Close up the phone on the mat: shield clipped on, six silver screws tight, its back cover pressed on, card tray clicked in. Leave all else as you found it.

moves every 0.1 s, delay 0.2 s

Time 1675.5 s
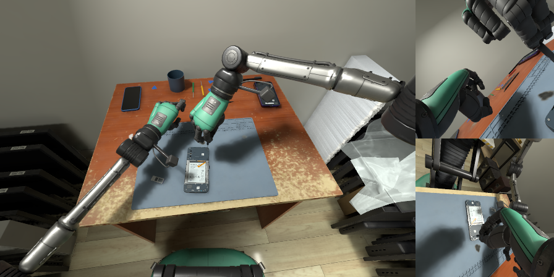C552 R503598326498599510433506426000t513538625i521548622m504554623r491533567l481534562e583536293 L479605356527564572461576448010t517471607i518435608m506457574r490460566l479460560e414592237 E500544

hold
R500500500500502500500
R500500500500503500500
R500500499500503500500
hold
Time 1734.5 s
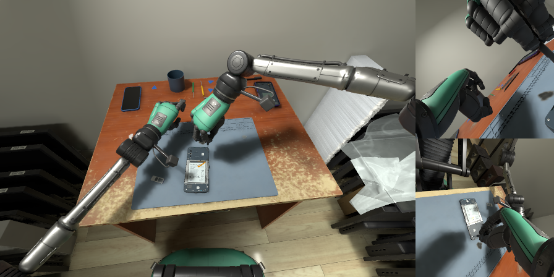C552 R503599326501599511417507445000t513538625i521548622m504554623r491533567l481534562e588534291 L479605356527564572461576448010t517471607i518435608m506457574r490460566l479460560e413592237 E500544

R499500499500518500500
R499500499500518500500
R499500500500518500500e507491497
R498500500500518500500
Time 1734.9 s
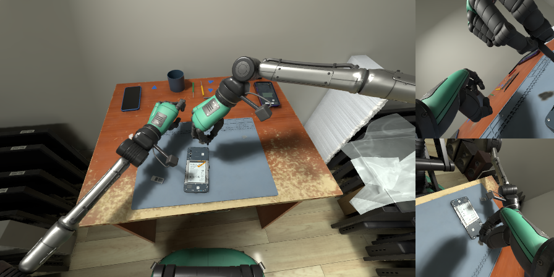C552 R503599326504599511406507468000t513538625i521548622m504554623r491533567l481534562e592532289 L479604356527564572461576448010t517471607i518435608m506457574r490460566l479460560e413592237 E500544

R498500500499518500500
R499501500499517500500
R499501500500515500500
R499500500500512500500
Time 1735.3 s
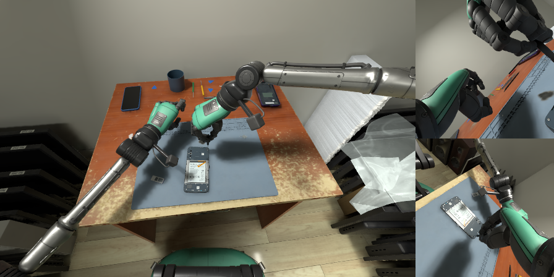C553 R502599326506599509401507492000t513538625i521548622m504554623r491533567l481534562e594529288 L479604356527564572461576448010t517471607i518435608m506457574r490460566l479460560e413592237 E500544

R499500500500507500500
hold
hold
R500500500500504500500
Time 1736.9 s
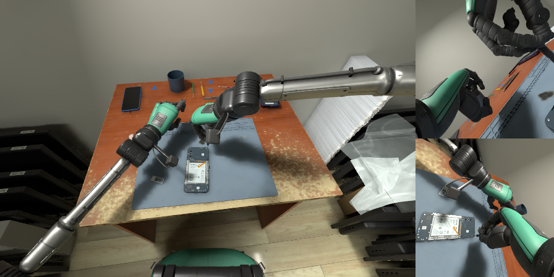C552 R501599326511599503418507557000t513538625i521548622m504554623r491533567l481534562e593523289 L479605357527564572461576448010t517471607i518435608m506457574r490460566l479460560e414592237 E500544

R500500500499512500500
R500501500500507500500
hold
R500500500
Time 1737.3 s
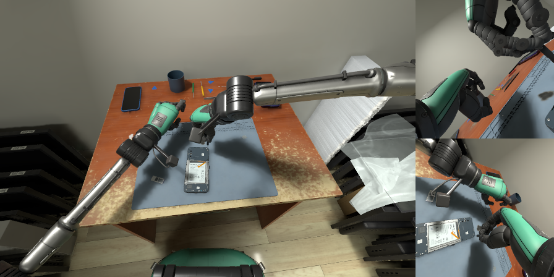C552 R501599327511599500431508572000t513538625i521548622m504554623r491533567l481534562e591524290 L479605357527564572461576448010t517471607i518435608m506457574r490460566l479460560e414592237 E500544

hold
hold
R500500500500504500500
R500500501500509500500
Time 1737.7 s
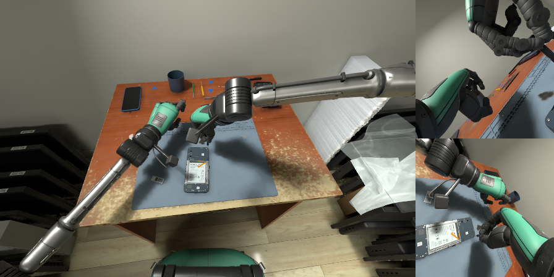C552 R501599326511599500432507573000t513538625i521548622m504554623r491533567l481534562e591524290 L479605357527564572461576448010t517471607i518435608m506457574r490460566l479460560e414592237 E500544

R499501501500514500500
R500501501500517500500
R500501501499518500500e489500505
R500500501499518499500
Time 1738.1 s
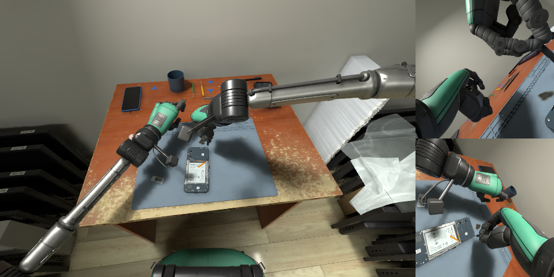C552 R501599327511599498445507583000t513538625i521548622m504554623r491533567l481534562e589525291 L479605357527564572461576448010t517471607i518435608m506457574r490460566l479460560e414592237 E500544

R499500501500518499500
R499501501500518500500
R500501501500518500500
R500501501500518500500
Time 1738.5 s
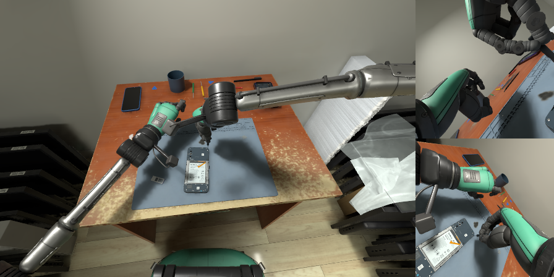C552 R500599327510599495468508594000t513538625i521548622m504554623r491533567l481534562e585525293 L479605357527564572461576448010t517471607i518435608m506457574r490460566l479460560e414592237 E500544

R500500501500518500500
R500501501500517500500e487501505
R500501501499515499500
R500501501499512499500
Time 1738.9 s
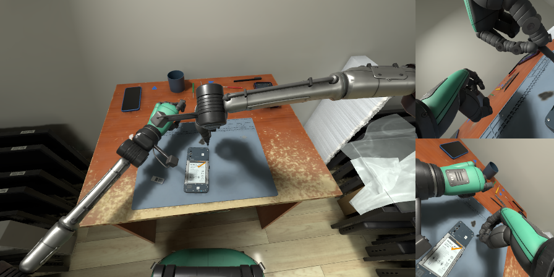C552 R500599328509599493492508599000t513538625i521548622m504554623r491533567l481534562e580527295 L479605357527564572461576448010t517471607i518435608m506457574r490460566l479460560e414592237 E500544

R500500501500507500500
hold
R500501499500500500500
hold
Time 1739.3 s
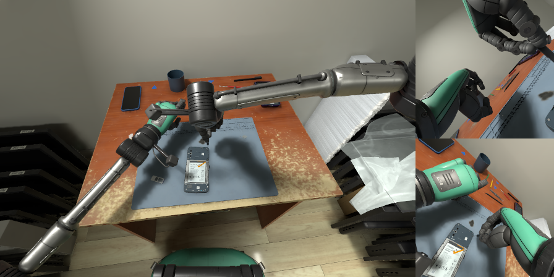C553 R500599328508599492503508600000t513538625i521548622m504554623r491533567l481534562e578526295 L479604356527564572461576448010t517471607i518435608m506457574r490460566l479460560e414592237 E500544

R500501500
hold
R500500500500502500500
R500501500500506500500
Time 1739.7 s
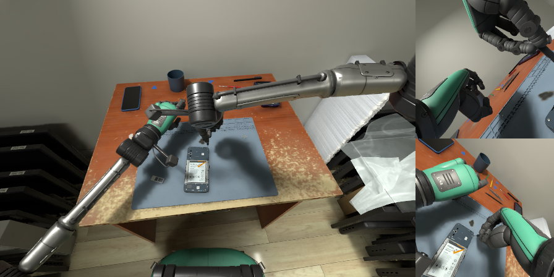C552 R500599328508599492503508600000t513538625i521548622m504554623r491533567l481534562e578526295 L479604356527564572461576448010t517471607i518435608m506457574r490460566l479460560e413592237 E500544

R500501501500511500500
R501501501499515500500
R501501501499517500500
R501501501500518500500e486502503
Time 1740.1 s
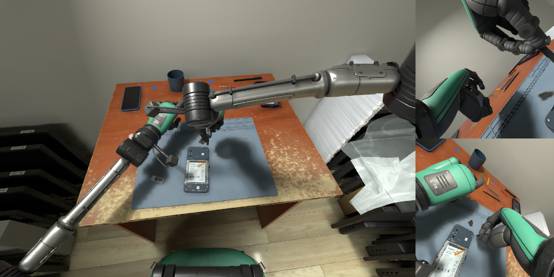C552 R500599328507599490517508598000t513538625i521548622m504554623r491533567l481534562e575528296 L479604356527564572461576448010t517471607i518435608m506457574r490460566l479460560e413592237 E500544

R500501501500518499500
R501500502500518499500
R501501501499518500500
R501501501500519500500
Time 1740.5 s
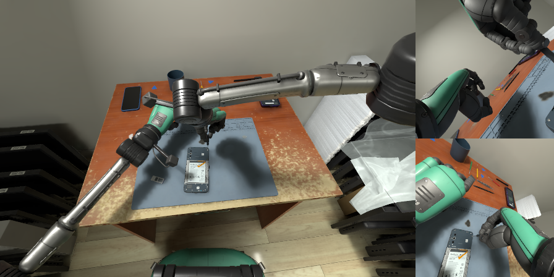C552 R501599329505599489540508591000t513538625i521548622m504554623r491533567l481534562e570529297 L479605356527564572461576448010t517471607i518435608m506457574r490460566l479460560e413592237 E500544

R501501501500519500500
R501501501500518500500
R501501501499516500500
R501501500499514499500
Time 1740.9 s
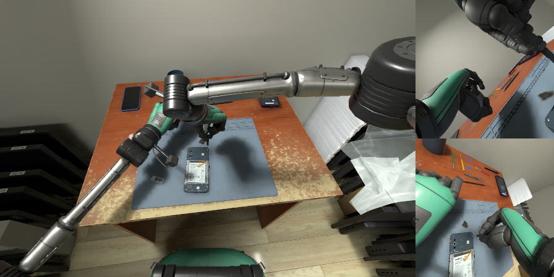C552 R501599329502599488562509578000t513538625i521548622m504554623r491533567l481534562e566531298 L479605356527564572461576448010t517471607i518435608m506457574r490460566l479460560e414592237 E500544

R500501500500510500500e493500501
hold
R500501500500501500500
hold
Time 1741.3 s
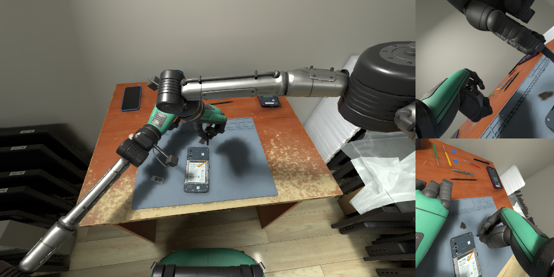C552 R501599329500599488573509568000t513538625i521548622m504554622r491533567l481534562e563532298 L479605356527564572461576448011t517471607i518435608m506457574r490460566l479460560e413592237 E500544

hold
R501501501500504500500
R501501501500509500500
R501501500500514500500
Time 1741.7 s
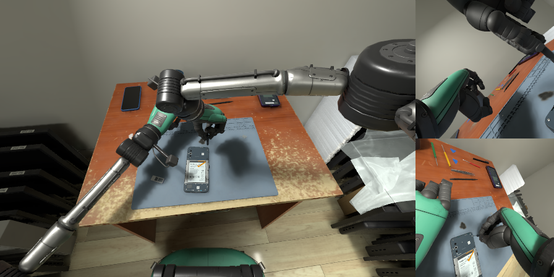C552 R501599329500599487574509567000t513538625i521548622m504554622r491533567l481534562e563532298 L479604356527564572461576448010t517471607i518435608m506457574r490460566l479460560e413592237 E500544

R501501500500517500500e490499500
R501501500499518500500e489494501
R501500501500518500500
R501501500500516500500
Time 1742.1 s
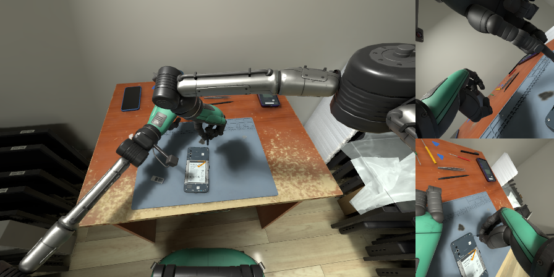C552 R501599329497599488587509549000t513538625i521548622m504554623r491533567l481534562e559532298 L479604356527563573461576448010t517471607i518435608m506457574r490460566l479460560e414591237 E500544

R501500501500513500500e493498500
hold
hold
R500501499500500500500
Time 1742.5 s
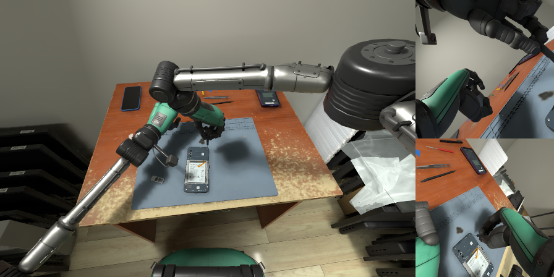C553 R502599330495599488594508533000t513538625i521548622m504554623r491533567l481534562e557531298 L479604356527564572461576448010t517471607i518435608m506457574r490460566l479460560e414591237 E500544

hold
hold
R500499500500501500500
R501498500
R500498500501498500500
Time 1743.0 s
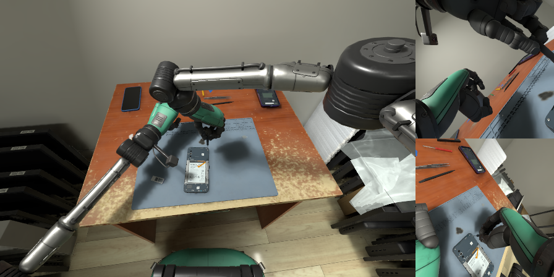C552 R502599330495599488594508533000t513538625i521548622m504554623r491533567l481534562e557531298 L479605357527564572461576448011t517471607i518435608m506457574r490460566l479460560e414592237 E500544

R500497500501492500500
R498498499500480500500
R498498499500469500500e513488500
R498499499501456500500
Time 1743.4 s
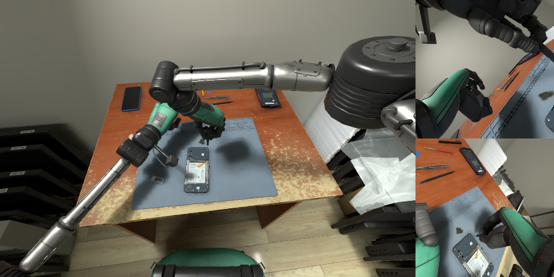C552 R502598330496599489592508539000t513538625i521548622m504554623r491533567l481534562e559530298 L479605356527564572461576448011t517471607i518435608m506457574r490460566l479460560e414592237 E500544

R498499498501447501500
R498499497500442501500e535484495
R498499496500441501500
R498499496501441501500e541487489
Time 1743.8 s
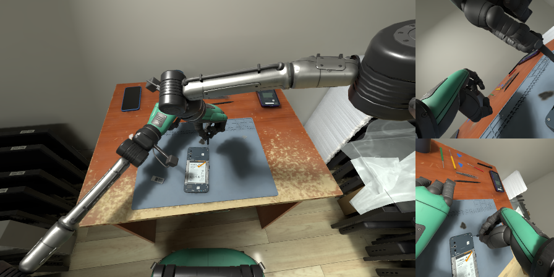C552 R501598329503599488551508586000t513538625i521548622m504554623r491533567l481534562e569524297 L479605356527564572461576448011t517471607i518435608m506457574r490460566l479460560e414592237 E500544

R499500495501441501500e540490487
R501499496501441501500e538491485
R502500496500442501500e534495485
R502499497500447501500e525492487
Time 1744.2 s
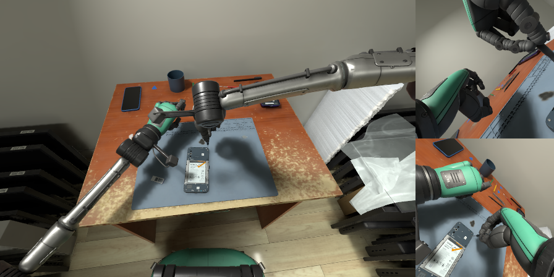C552 R500598327510599494472508596000t513538625i521548622m504554623r491533567l481534562e585520293 L479605356527564572461576448011t517471607i518435608m506457574r490460566l479460560e413592237 E500544

R502500498500453501500e514488491
R502499499500458501500
R502499500500460501500
R502499500500462501500
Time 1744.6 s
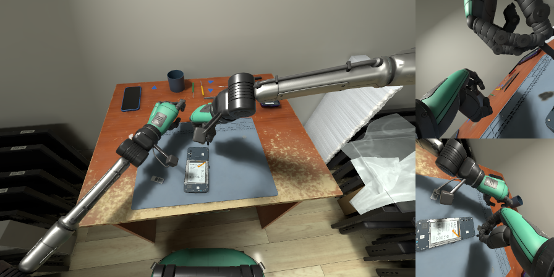C552 R501598326511599503416508553000t513538625i521548622m504554623r491533567l481534562e591516289 L479604356527564572461576448011t517471607i518435608m506457574r490460566l479460560e413592237 E500544

R502499500500461501500e506533500
R503500500500456501500e502548501
R505501500500451501500
R504500501501446501500
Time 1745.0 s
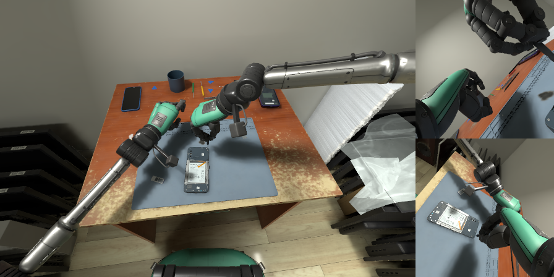C552 R502598326507599508400507494000t513538625i521548622m504554623r491533567l481534562e594527288 L479605356527564572461576448011t517471607i518435608m506457574r490460566l479460560e414592237 E500544

R503500501501442501500
R502500502501440500500
R502500503500440500500e454503516
R502500503500447500500
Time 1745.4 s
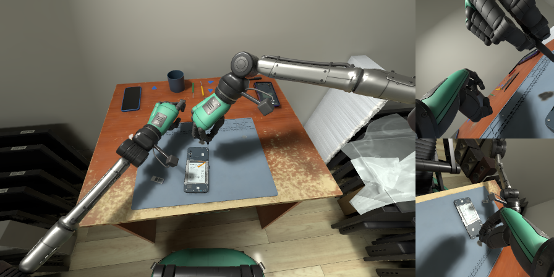C552 R503598326499599511425506434000t513538625i521548622m504554623r491533567l481534562e583536293 L479605356527564572461576448011t517471607i518435608m506457574r490460566l479460560e413592237 E500544

R502500503501457500500
R501500502501475499500
R500501500501492499500
R500501500501503499500
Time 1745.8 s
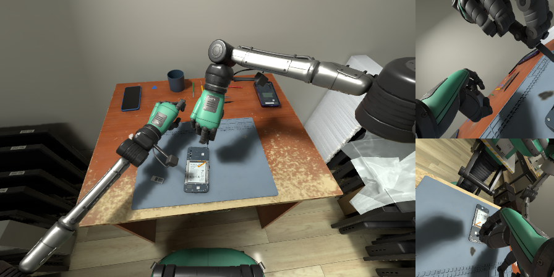C553 R504598327491599507485506401000t513538625i521548622m504554623r491533567l481534562e570536297 L479604356527564572461576448011t517471607i518435608m506457574r490460566l479460560e414592237 E500544

R501501499500507499500e505497499
hold
R500500500
R499500500500501500500
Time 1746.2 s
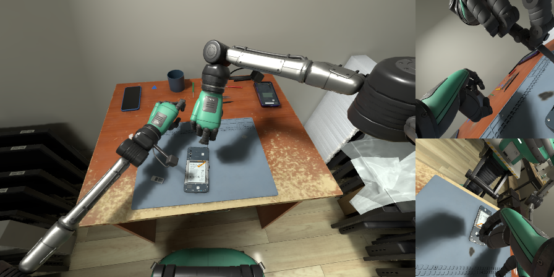C552 R504598327492599508480506402000t513538625i521548622m504554623r491533567l481534562e570535297 L479604356527564572461576448011t517471607i518435608m506457574r490460566l479460560e414591237 E500544

hold
R500500500
hold
R500500499501502500500
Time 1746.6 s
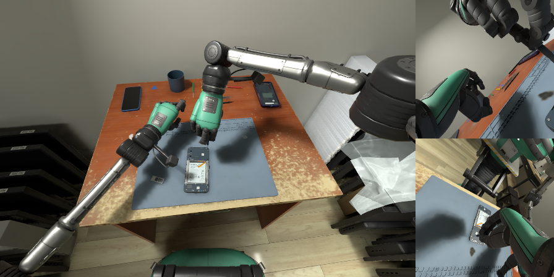C552 R504599328492599508479506402000t513538625i521548622m504554623r491533567l481534562e570536297 L479605357527564572461576448011t517471607i518435608m506457574r490460566l479460560e414592237 E500544

R500500499501503500500
R500499500500503500500
hold
R500500500
hold
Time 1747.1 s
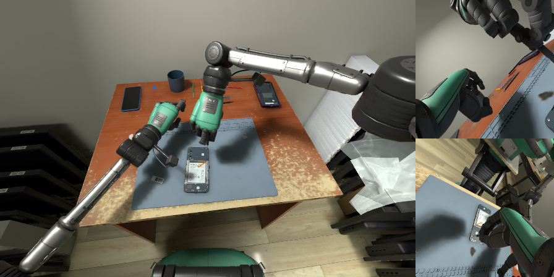C552 R504598328493599508476506403000t513538625i521548622m504554623r491533567l481534562e571536296 L479605356527564572461576448011t517471607i518435608m506457574r490460566l479460560e414592237 E500544

hold
R500499500500501500500
R500499500500503500500
R500500499500503500500
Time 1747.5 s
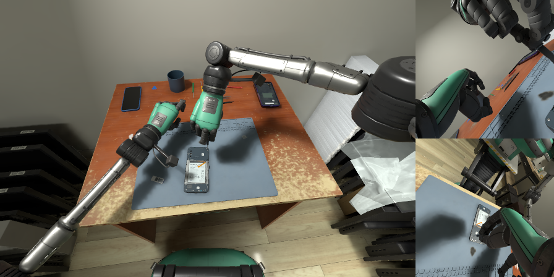C552 R504599327493599508475506403000t513538625i521548622m504554623r491533567l481534562e571536296 L479605356527564572461576448011t517471607i518435608m506457574r490460566l479460560e414592237 E500544

hold
R500500500
hold
hold
R500499499500502500500
